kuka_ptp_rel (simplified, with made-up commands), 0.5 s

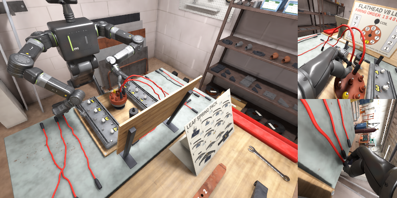R joints 93 32 -127 80 93 -107 120, 388 -331 35, -64 -3 -77, 5 -100 0, 2, tips 14 34 124, 16 58 125, 6 44 65, -10 41 58, -21 40 52. L joints 81 29 -97 107 13 -79 153, 576 40 166, 60 -50 -62, -70 -71 -11, 2, tips 17 -35 123, 16 -59 125, 7 -45 63, -10 -43 56, -22 -42 51. Torso joints 327. Base. Camera 1202 -326 764, -53 50 -68, 66 75 5

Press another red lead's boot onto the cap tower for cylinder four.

R: PTP_REL {A1 0.69, A2 0.31, A3 0.30, A4 0.52, A5 0.16, A6 -0.71, A7 -0.05}
R: GRIP(0.0)
R: SET_middle({middle_x 0.1, middle_y 1.8, middle_z -1.7})
R: SET_ring({ring_x -0.9, ring_y 0.7, ring_z -0.5})
R: SET_little({little_x -0.8, little_y 2.1, little_z -1.7})
L: GRIP(0.0)
